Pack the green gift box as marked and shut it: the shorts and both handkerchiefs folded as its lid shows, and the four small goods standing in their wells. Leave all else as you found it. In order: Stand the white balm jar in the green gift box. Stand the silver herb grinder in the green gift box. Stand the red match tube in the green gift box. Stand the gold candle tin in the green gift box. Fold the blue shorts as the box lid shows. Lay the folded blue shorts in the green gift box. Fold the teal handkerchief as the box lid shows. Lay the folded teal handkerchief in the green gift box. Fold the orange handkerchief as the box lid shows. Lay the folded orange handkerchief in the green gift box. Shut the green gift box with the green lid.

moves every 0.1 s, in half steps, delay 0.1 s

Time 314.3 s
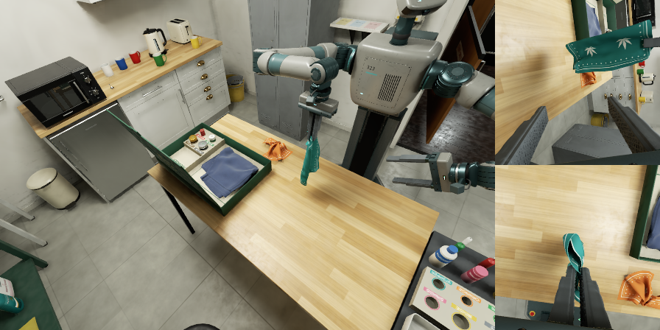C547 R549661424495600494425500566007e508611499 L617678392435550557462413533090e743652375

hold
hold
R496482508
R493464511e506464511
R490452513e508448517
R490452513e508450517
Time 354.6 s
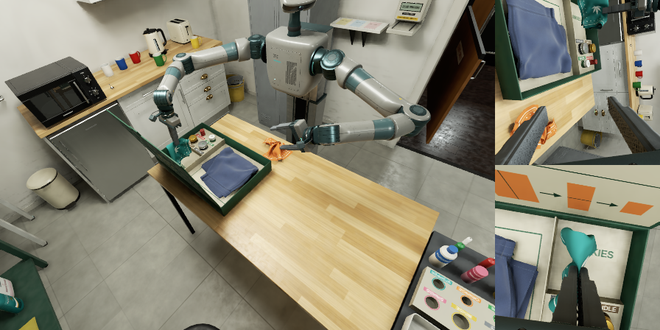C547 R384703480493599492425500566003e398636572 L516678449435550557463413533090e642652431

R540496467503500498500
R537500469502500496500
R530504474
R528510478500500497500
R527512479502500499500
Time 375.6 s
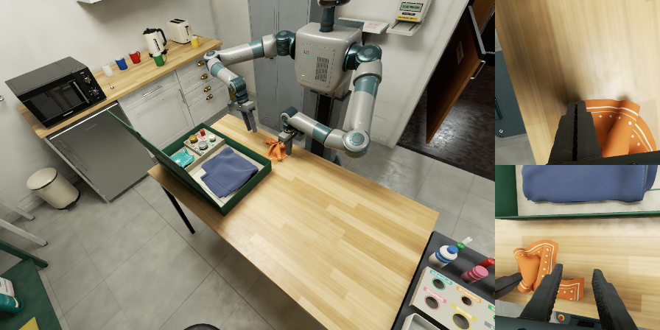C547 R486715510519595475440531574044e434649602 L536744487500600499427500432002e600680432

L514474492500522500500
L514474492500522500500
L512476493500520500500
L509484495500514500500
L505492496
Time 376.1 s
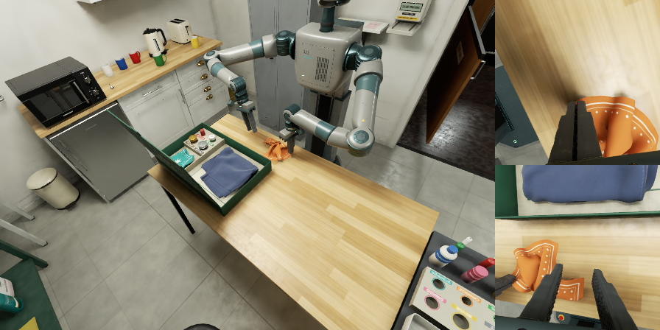C547 R486715510519595475440531574044e434649602 L538740486500600499418500443002e601676430

hold
hold
hold
R509504493504498502500 L508496494499516506500
R513510485506496505500 L513496485497530512500
R518514478509494508500 L518494478497540515500
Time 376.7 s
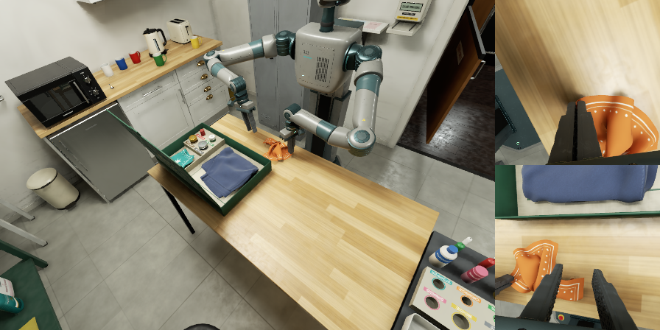C547 R486716509519595477440530574044e435649599 L538739485498600499414498449002e604674429

R520514477509494508500 L520494477495540516500
R521514478509492508500 L520494480495540516500
R520516480508492507497 L518494481495540516500
R520516480508492507500 L518494481494542515500
R520516480506494508500 L518494481494542515500
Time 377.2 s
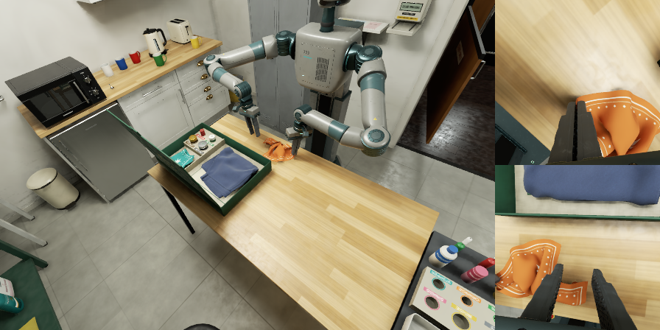C547 R490719505515598484435522572041e436650588 L542738480486599498404486475002e615672425

R520514477507494509500e513498439 L515494481497538515500e563478487
R521516478507494509500e515496438 L511496481499532516500e565480490
R523516477509494508500 L509498485504530515500e565482493
R521516478509496508500 L507500487504530515500
R521516478506494508500 L507500487504530515500
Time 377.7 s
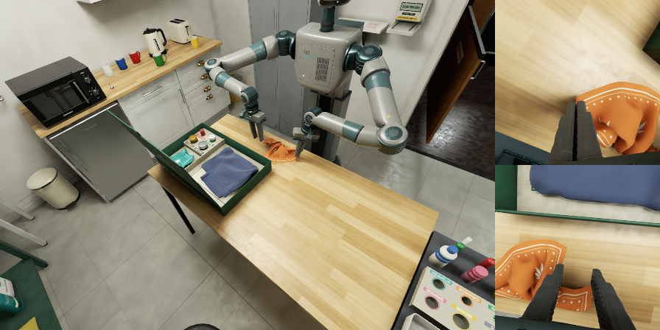C547 R495724499509599491430512570041e440650572 L545738475474596503404473506002e632667423

R520516477506494508500 L507498487502530516500
R521516478506494508500 L507498487502530516500
R521516478507496509500 L507496487502530516500
R521516478507496509500 L507498487503528513500
R520516480506496508500 L509498488503526513500
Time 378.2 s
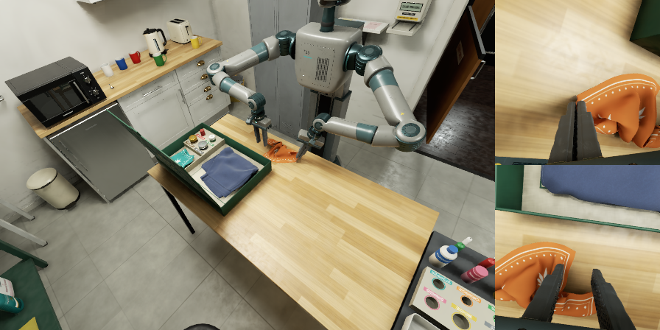C547 R499728493503600497426504568041e445651559 L547738472464593512411462527002e645664423

R515510486504496505500 L505498494502518509500
L503498498499510506500
hold
hold
hold
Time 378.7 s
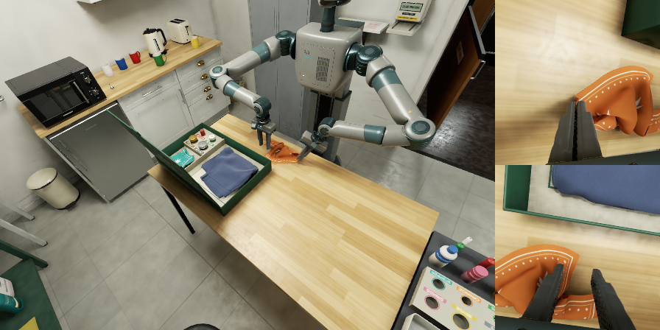C547 R502730491500600500425500566041e447652555 L547738470461590516417457536002e649663423

hold
hold
R498498504 L499498506
hold
hold
hold
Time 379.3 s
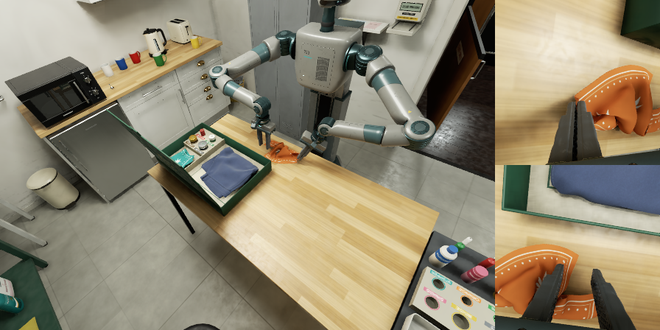C547 R501730491500600500425500566041e447652555 L547738471461591516417458536002e649663423

hold
R502518499500512500500
R505536496500522500500
R508550494500530500500
R507548492500532500500
R505532494500522500500
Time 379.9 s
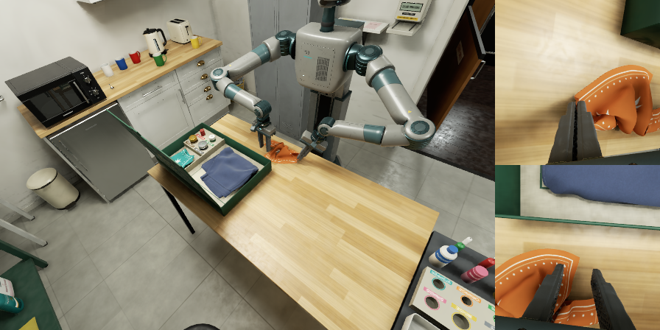C547 R502735490500600500433500574041e448655555 L547738471461591516417458536002e649663423

hold
hold
hold
R500514503
R500526503
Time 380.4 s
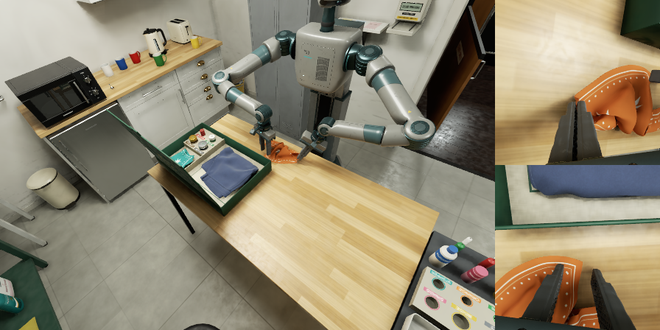C547 R503739489500600500440500580041e449659554 L547738471461591516417457536002e649663423

R500528503
R500518503
R500512503
R501510502
R501508502
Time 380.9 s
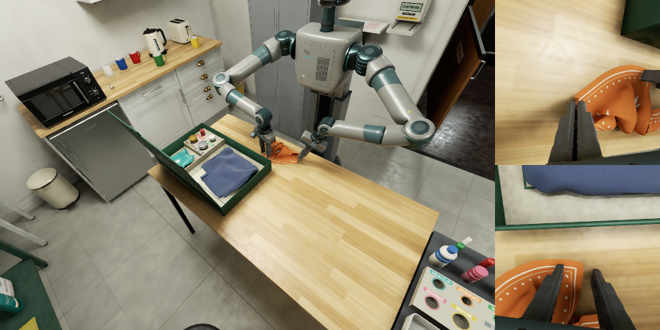C547 R503745489500600500440500580041e450662554 L547738471461591516417458536002e649663423

hold
R500500503
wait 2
R502500499500500500491
R505500496500500500483
R508498494
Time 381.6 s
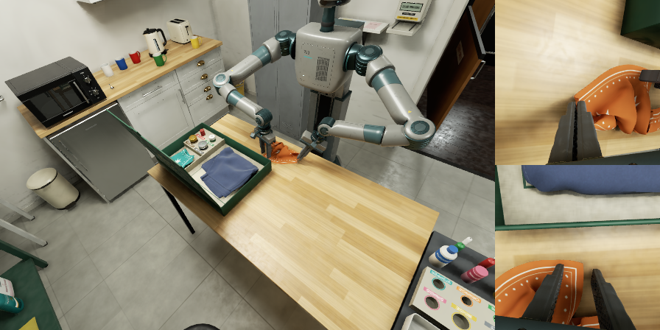C547 R503745489500600500440500580024e450662553 L547738471461591516417458536002e649663423

R509498493500500500490
R508500491
R507500492500500500493 L500498503
R507498492
R507498492500500500495
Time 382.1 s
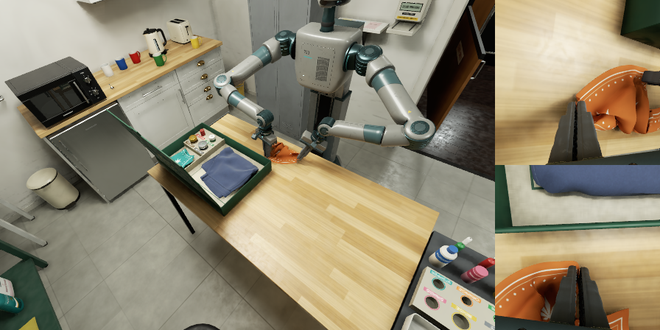C547 R504745487500600500440500580005e452662551 L547738471461591516417458536002e649663423

R506500495
R505500496
hold
hold
hold
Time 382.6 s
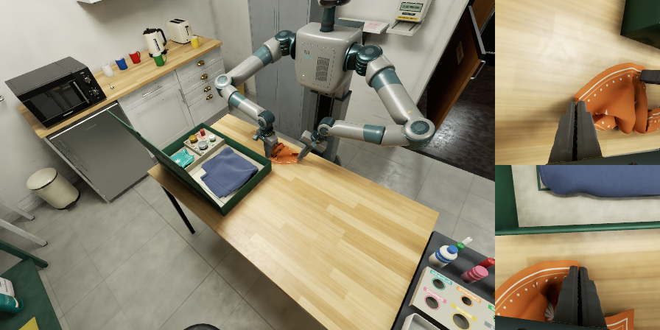C547 R506745485500600501440499580002e453663550 L547738471461591516417457536002e649663423

R499490506496496498500
R500480510494494495500
R499472511492490493500
R499470511492490493500
R499470511494488495500
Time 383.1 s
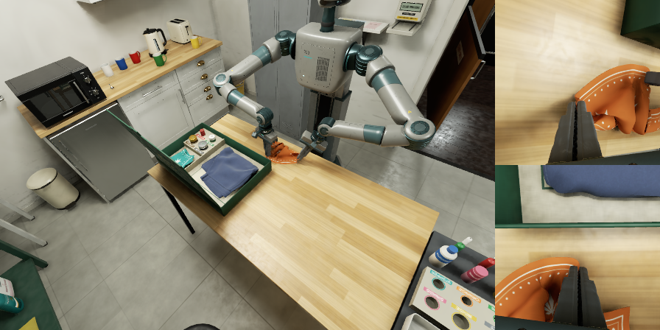C547 R505741487503600496436505577002e450661554 L547738471461591516417457536002e649663423

R500472510494490495500
R501480507495492496500
hold
hold
hold
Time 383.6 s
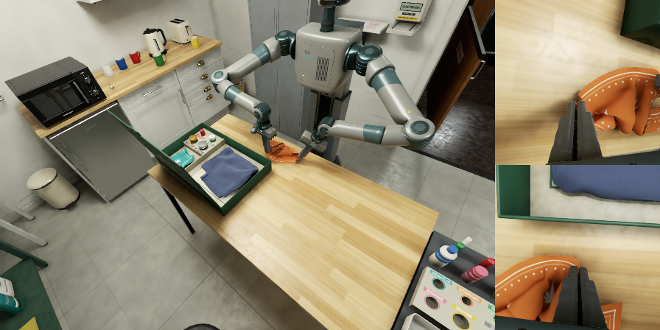C547 R505738488506600493432509573002e448659557 L547738471461591516417458536002e649663423

R501480504496492495500 L500480500500504497500
R503460508491484489500 L502460496499506496500
R503446510488476484500 L501446494498508494500
R504444512487474483500 L502444496497508492500
R503444510487474483500 L501444494495510494500e479456489
R505442509487476483500 L501446494495510494500
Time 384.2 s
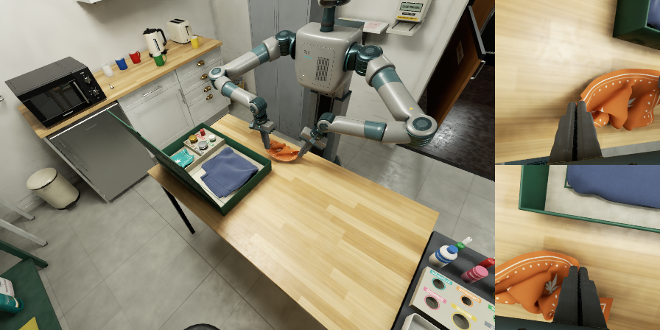C547 R506730489515598489425519563002e444656563 L548730470464592517417460540002e647658422

R503442510487476483500 L502446493497508492500
R504442512488478484500 L502444493498508494500
R507438509491488489500 L500438490499510496500
R508434507495500494500e491468512 L501434489500510500500
R508430504499508496500e494464502 L500432487501512502500
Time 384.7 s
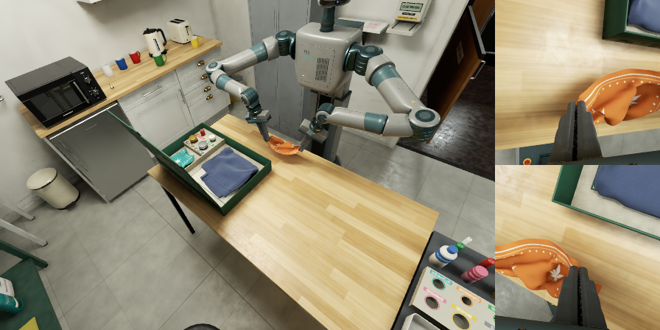C547 R507715491529594482419534548002e440651573 L548716467470594517419465547002e645647420

R508430504499510496500e496462501 L502430486501512502500
R510430503498510497500e496462501 L500430487501512502500
R508430504498510497500 L499430488501510502500
R509432505499510498500 L499430488502510503500
R508430504500510497500 L500428487501512502500
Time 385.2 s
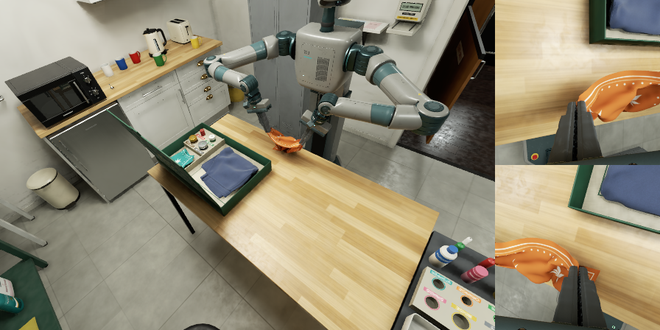C547 R508701491530593479423536553002e439644574 L548702464470593521423464553002e647640419

R508426501499510498500 L500426487501510502500
R507424499499508498500 L501424484500508500500e500460500
R506422498499508498500 L499422486500508500500
R505422496500506500500 L499420486500508500500
R506420495500506500500 L499420486500508500500
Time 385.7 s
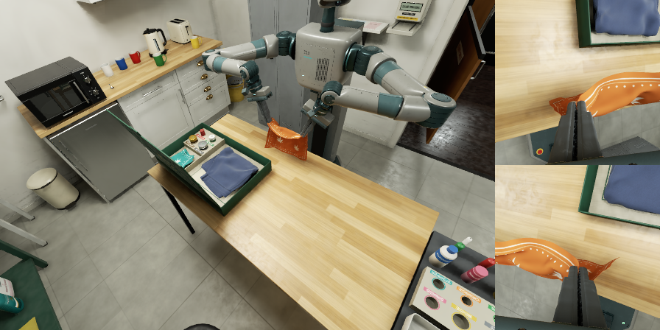C547 R510683491529593476428537559002e439633572 L547684460471593524428462558002e648631420

R505424496500506500500 L499426486500508500500
R504448499 L501450492
R503474500 L502474499
L500492503
hold
